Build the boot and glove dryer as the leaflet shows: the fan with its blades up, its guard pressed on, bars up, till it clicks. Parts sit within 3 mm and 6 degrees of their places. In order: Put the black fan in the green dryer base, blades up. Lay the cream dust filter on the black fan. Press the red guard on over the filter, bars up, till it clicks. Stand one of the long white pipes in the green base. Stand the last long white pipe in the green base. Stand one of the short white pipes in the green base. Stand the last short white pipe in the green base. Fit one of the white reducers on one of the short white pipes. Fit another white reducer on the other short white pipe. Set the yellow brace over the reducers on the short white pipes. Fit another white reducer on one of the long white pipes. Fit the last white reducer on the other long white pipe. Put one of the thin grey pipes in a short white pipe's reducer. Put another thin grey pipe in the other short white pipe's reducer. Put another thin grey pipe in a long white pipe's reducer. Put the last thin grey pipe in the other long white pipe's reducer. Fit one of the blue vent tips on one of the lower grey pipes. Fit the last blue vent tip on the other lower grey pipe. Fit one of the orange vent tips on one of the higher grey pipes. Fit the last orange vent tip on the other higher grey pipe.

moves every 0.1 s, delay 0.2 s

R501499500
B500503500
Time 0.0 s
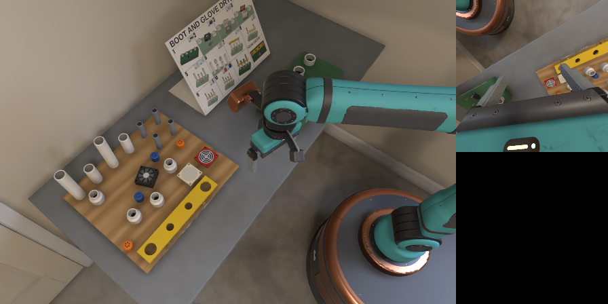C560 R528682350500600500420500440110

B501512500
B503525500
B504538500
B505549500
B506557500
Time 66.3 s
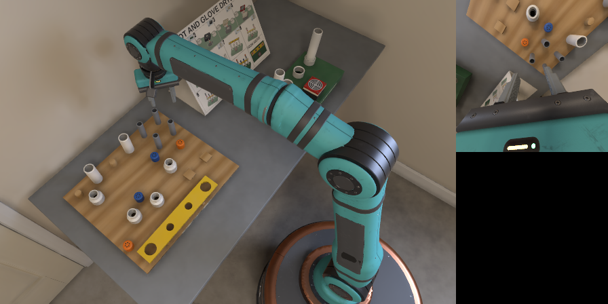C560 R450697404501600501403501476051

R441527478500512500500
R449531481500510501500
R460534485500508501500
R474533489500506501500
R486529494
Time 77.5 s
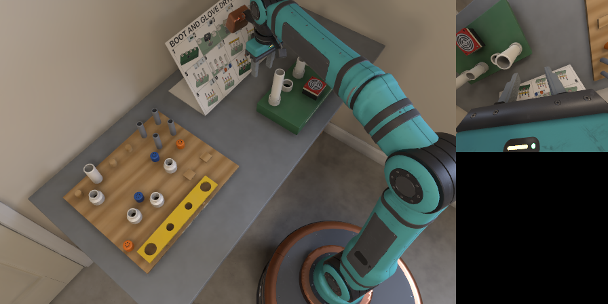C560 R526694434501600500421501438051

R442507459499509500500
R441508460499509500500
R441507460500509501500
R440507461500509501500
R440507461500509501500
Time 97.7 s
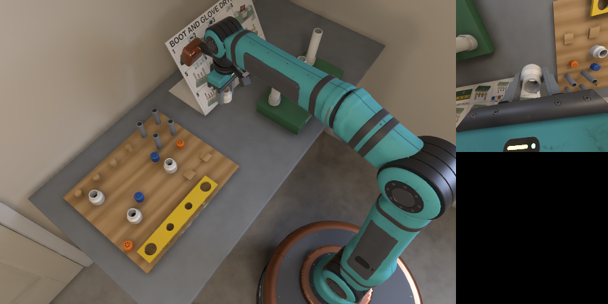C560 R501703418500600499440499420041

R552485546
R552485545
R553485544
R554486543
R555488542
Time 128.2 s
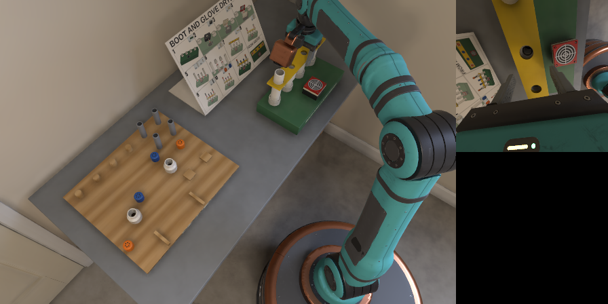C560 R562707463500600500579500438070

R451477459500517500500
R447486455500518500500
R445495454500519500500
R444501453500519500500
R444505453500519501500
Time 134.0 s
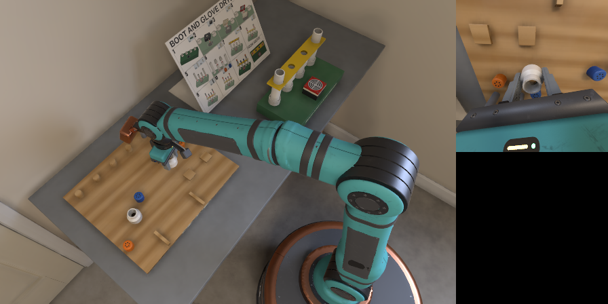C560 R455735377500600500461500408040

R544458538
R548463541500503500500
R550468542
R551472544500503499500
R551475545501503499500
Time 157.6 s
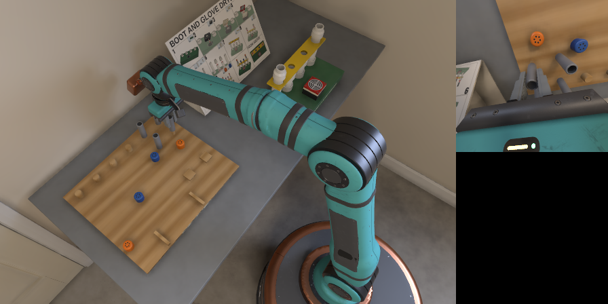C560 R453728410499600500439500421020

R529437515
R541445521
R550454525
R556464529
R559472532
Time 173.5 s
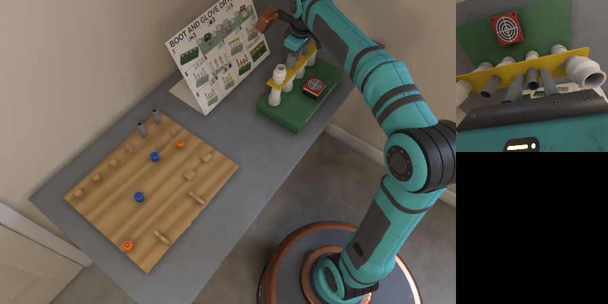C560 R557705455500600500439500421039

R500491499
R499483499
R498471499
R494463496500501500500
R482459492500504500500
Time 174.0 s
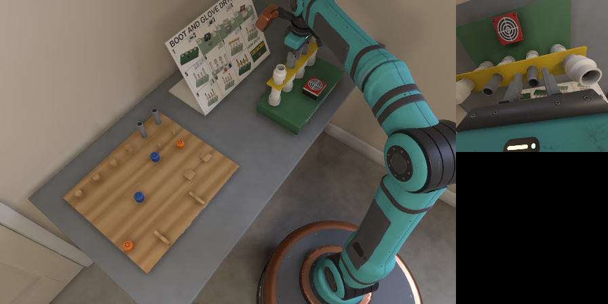C560 R557703455500600500439500421039

R467464486500507500500
R451473481501510500500
R441482477501511500500
R436490474500513500500
R434495474500513500500
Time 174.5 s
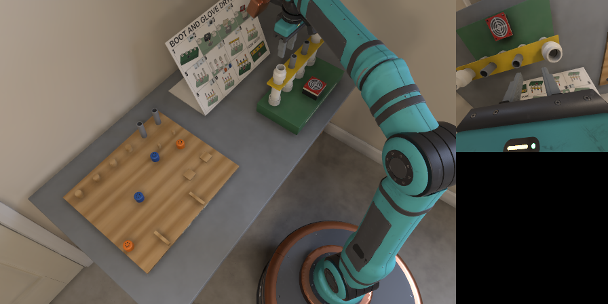C560 R548689452500600500434500425039

R433499474500514500500
R433501474500513501500
R434503474500513501500
R434504474500513501500
R434505474500514500500
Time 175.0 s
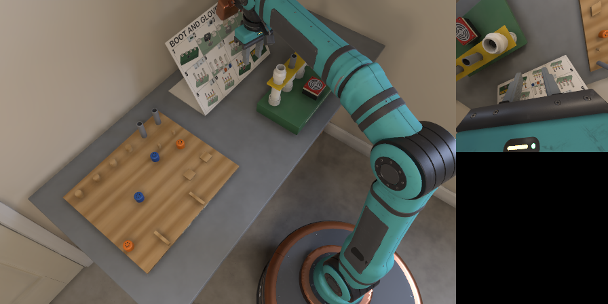C560 R517687441500600500420501440039

R434505474500514501500
R434506474500513501500
R434506474500513501500
R434505474499513500500
R434506475499513500500
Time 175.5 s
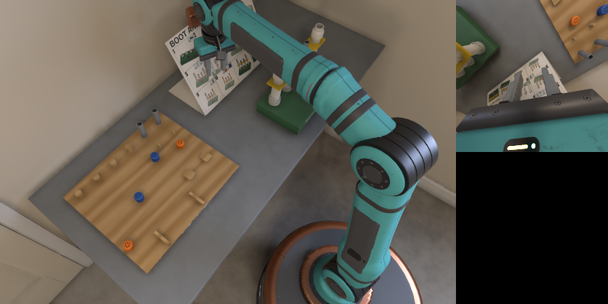C560 R489690430500600501409500458039

R434505475500513501500
R435505475500513501500
R435505474500514501500
R435507475500513500500
R436512475500513500500
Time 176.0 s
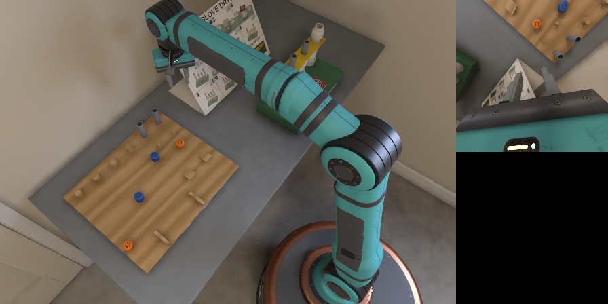C560 R461693420500600501403500476039

R439518476500512501500
R445530479499512501500
R454539482499510501500
R467545487500507501500
R480546491500504500500
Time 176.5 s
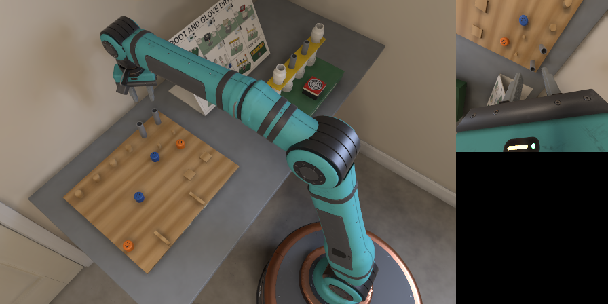C560 R434701410500600500400500495039

R490540495
R496533498500501500500
R499523500
R501513499
R501505500500500501500
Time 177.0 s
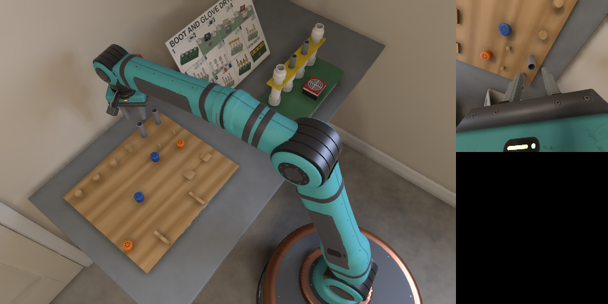C560 R426719407501600500400501500039

hold
R502499500
hold
hold
R501500500
R502504500
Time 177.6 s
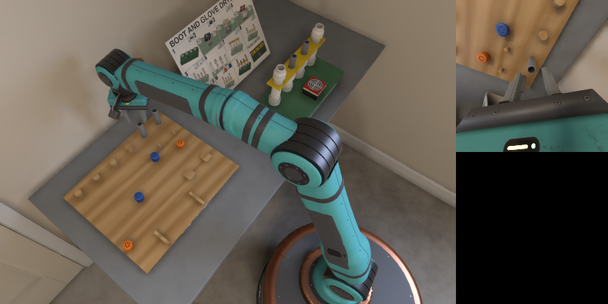C560 R426721407500600500400500500039

R502511500
R502520500
R502527500
R502529500
R502526500
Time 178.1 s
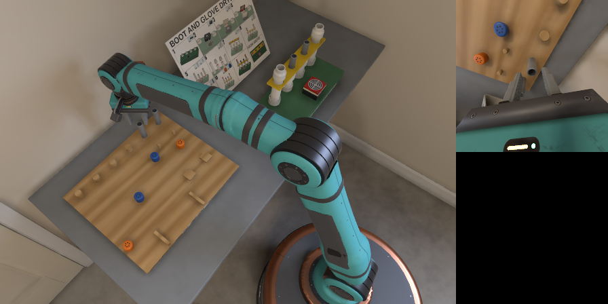C560 R427726407500600500400500500039

R501518500
R501512500
hold
hold
hold
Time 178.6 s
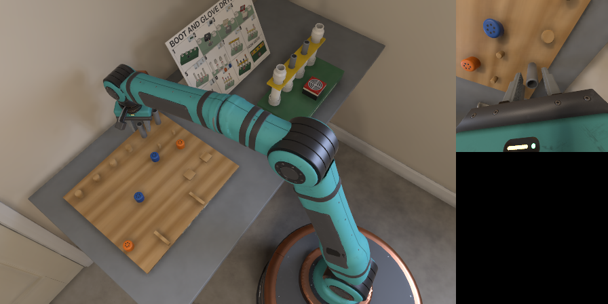C560 R427736407500600500400500500039

R501498500500500500474
hold
hold
hold
hold
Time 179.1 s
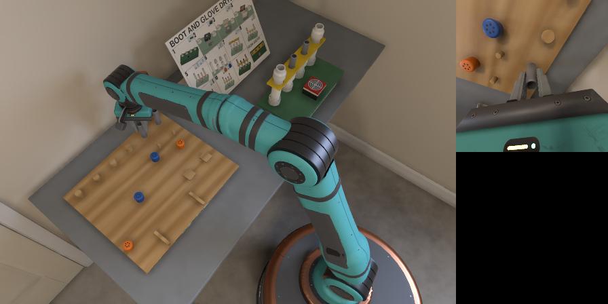C560 R427736407500600500400500500020

hold
R501498500500500500490
R501494500
R501489500
R502476500
R502463500
R504448501
R508438503500499500500
R516434507500497500500
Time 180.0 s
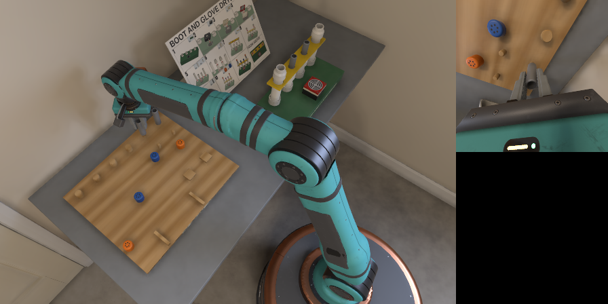C560 R427730407500600500400500500020

R526436513500496500500
R537443519500494500500
R546451523500493500500
R553459526500491500500
R557466528500491500500
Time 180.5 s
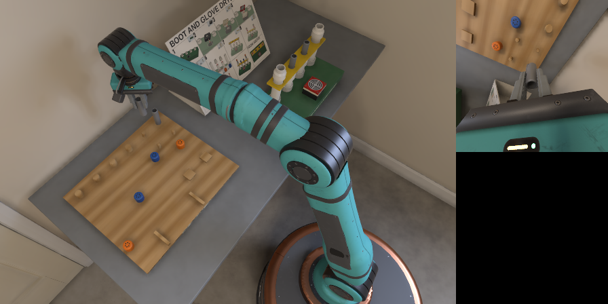C560 R434705411500600500400500496020

R559472531500490500500
R561478532500490500500
R562482532500490500500
R563486532500490500500
R564487532500489500500
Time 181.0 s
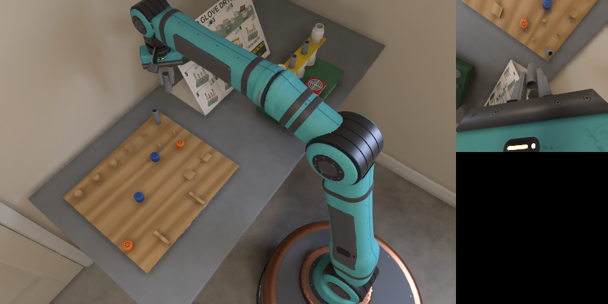C560 R457690423500600500402500482020

R564488532501489499500
R564489532501489499500
R563489532501490499500
R563489533500490500500
R563489533500490500500
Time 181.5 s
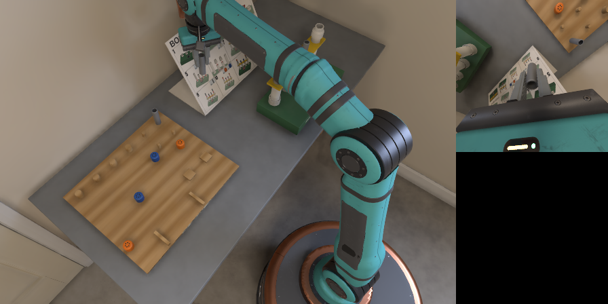C560 R484685437500600500406500467020

R563489532500489500500
R563489531500489500500
R563490532501489499500
R563490532501490499500
R563490532501490499500
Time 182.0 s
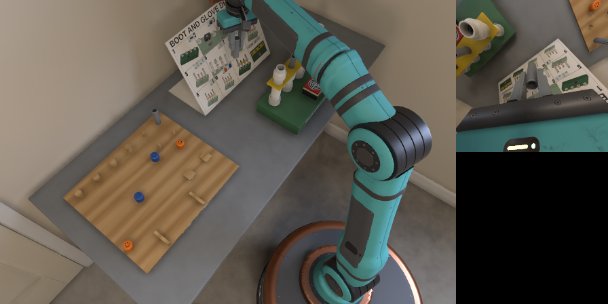C560 R510681451499600500412499453020

R563489532500490500500
R563489532500490500500
R563489532500489500500
R563490531500489499500
R563491531500489499500
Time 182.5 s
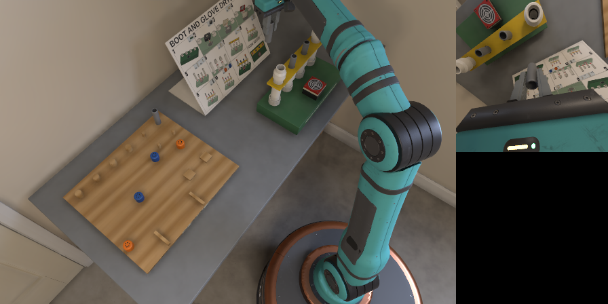C560 R537678465499600500420499440020

R562492531500490499500
R562494532501490499500
R558495529501490500500
R553498526501491500500
R543502521500493500500
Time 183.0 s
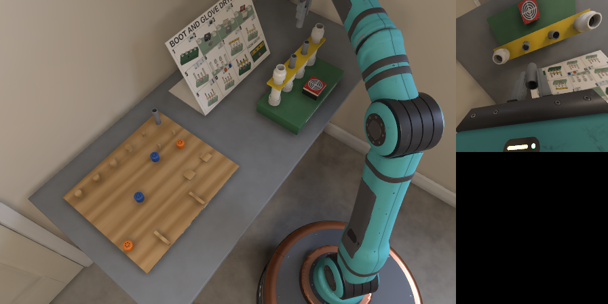C560 R564674478500600500431499428020

R534506516500495499500
R521510510500496499500
R511510504
R503506500
hold
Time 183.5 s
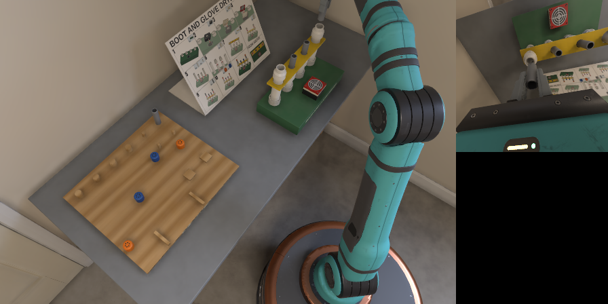C560 R582676488500600500438499421020

hold
hold
hold
R499501498
R498505498
R498510498
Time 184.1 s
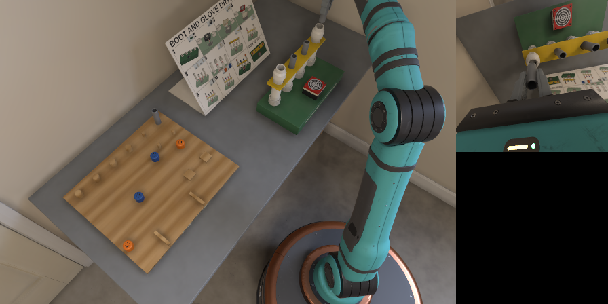C560 R583678488500600500439500421020

R499514498
R500516498
R500517498
R500514499
R499512498
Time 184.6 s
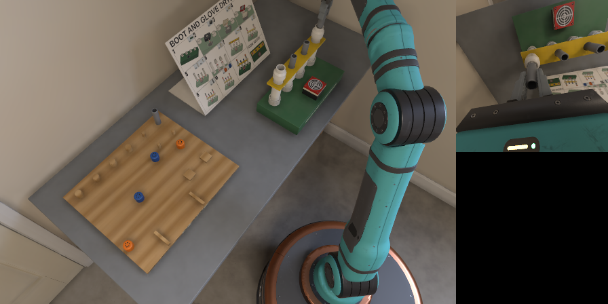C560 R582683488500600500439500421020

R499508499
hold
hold
R500500498500500500519
hold
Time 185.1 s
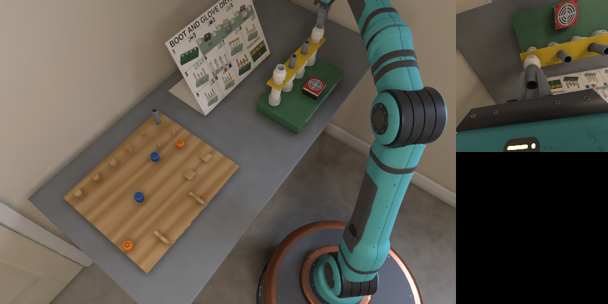C560 R582688488500600500439500421020

hold
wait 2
R500494499
R500489499
R500477499
R499465498
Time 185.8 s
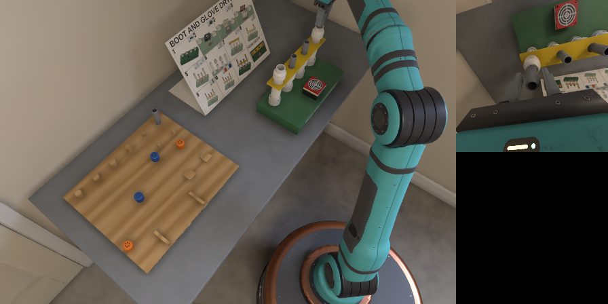C560 R582688488500600500439500421039

R492455495500499500500
R482452490500496500500
R466460483500493500500
R452471477500490500500
R443485472500488500500
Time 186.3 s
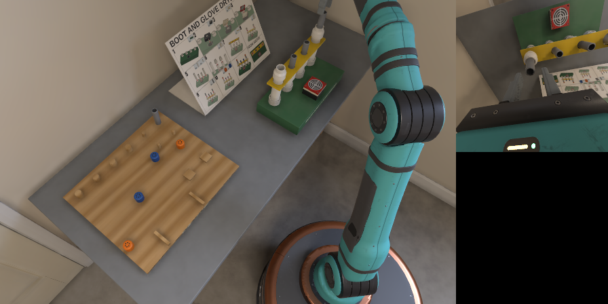C560 R580674487500600500440500420039

R438495470500487500500
R437503469500487500500
R437508469500487500500
R438511469500487501500
R439515470500487501500
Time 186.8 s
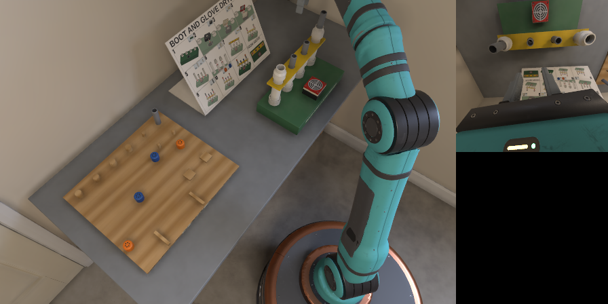C560 R560668478500600500453500412039

R439516470500488501500
R439517470500488501500
R439518469500488500500
R439518470500487500500
R439518470500487500500
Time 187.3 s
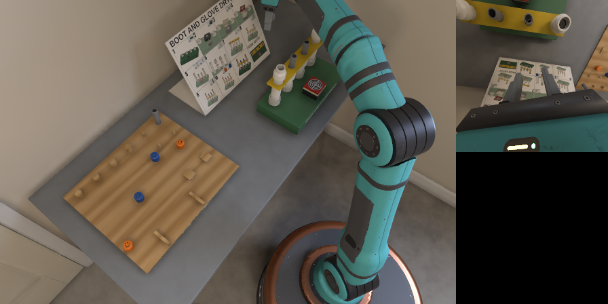C560 R534674466500600500470500405039

R439517471500487501500
R439518471500488501500
R439518470500488501500
R439518470500488501500
R439518470499487501500
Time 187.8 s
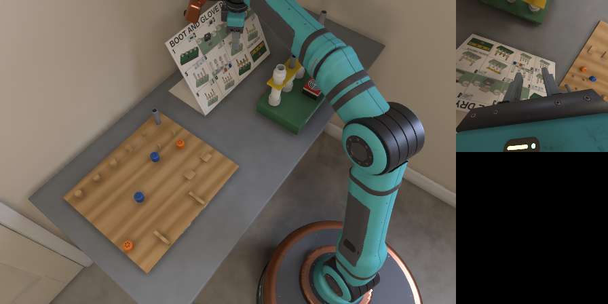C560 R505682453501600500490500400039

R440518470499487501500
R440519471500487500500
R441520471500488500500
R441521471500488500500
R442523472500488501500
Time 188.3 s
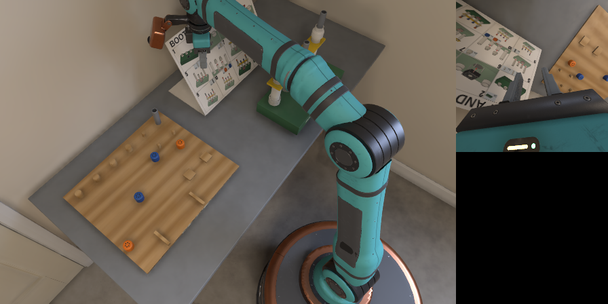C560 R479691440500600500509500400039

R442525472500488501500
R444529473500488501500
R447531474499489501500
R454535478499490501500
R463536482500492501500
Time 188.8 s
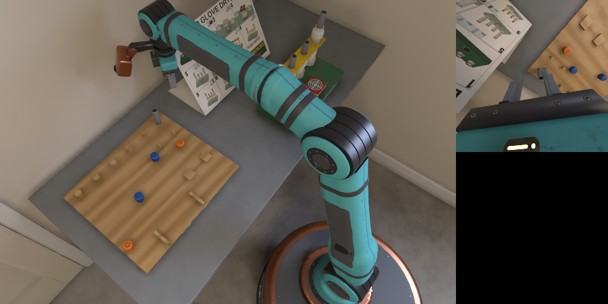C560 R456700430501600500525500403039

R474535487500494500500
R484531491
R493524496
R498517498500499501500
R501508499
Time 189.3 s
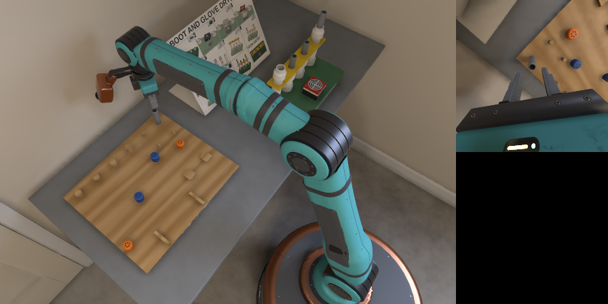C560 R438716421501600500537500407039

hold
hold
R501499500
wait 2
R501501500
R501506501
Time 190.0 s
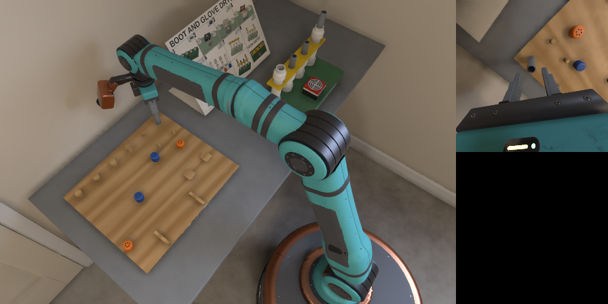C560 R438722421500600500538500408039

R501516501
R501525501
R502529501
R502528500
R502522500
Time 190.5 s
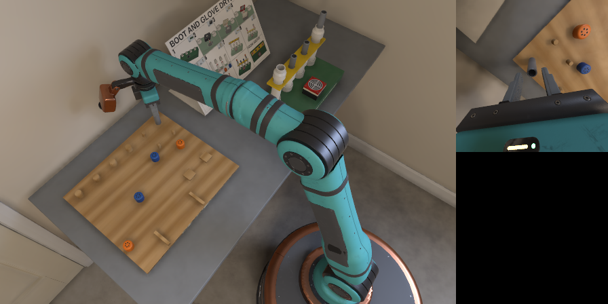C560 R438726421500600500538500408039

R501515499
R501508500
hold
hold
hold
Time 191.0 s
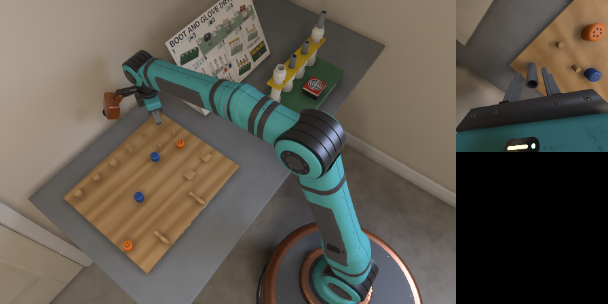C560 R438736421500600500538500408039

R501498500500500500474
hold
hold
hold
hold
hold
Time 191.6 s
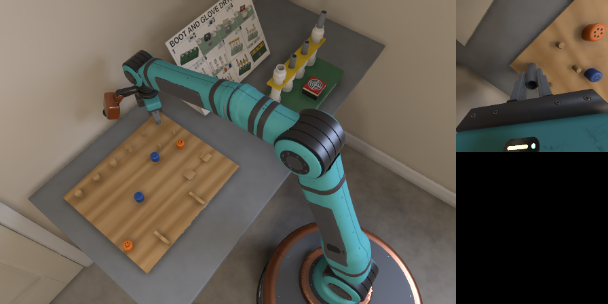C560 R438736421500600500538500408020

R501498499500500500490
R501494499
R501489500
R504478500500501500500
R507466501500502500500
R518456502500505500500
R531450505500509500500
R545451507500512500500
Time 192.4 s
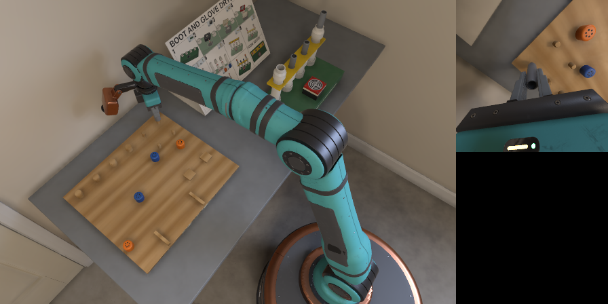C560 R439729422500600500537500407020

R553454509500515500500
R558459509500516500500
R560463510500517500500
R561466509500517500500
R562467510500517500500
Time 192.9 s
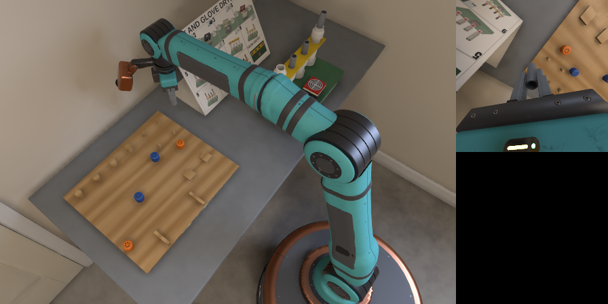C560 R458710425500600500519500402020

R563469510500517500500
R564470510500517499500
R564471510500517499500
R564471510500518499500
R564471510500518500500
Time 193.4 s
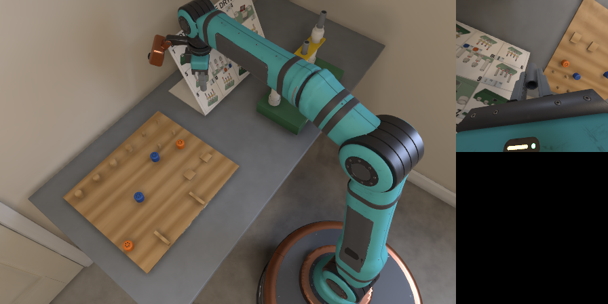C560 R484697429499600500493500400020

R564472510500518500500
R564472510501518500500
R564473510500518499500
R564474510500518499500
R564476509500517499500
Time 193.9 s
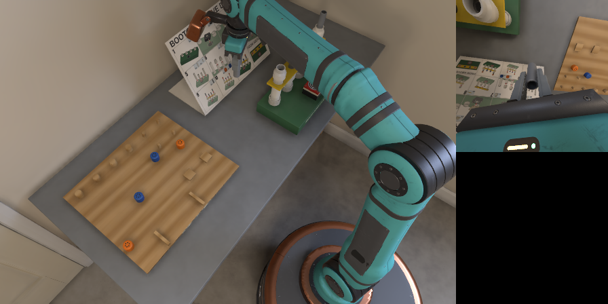C560 R511685433499600500467499406020

R560479509501516499500
R555483508501515499500
R545489506500513499500
R536497505500510499500
R523503503500506500500
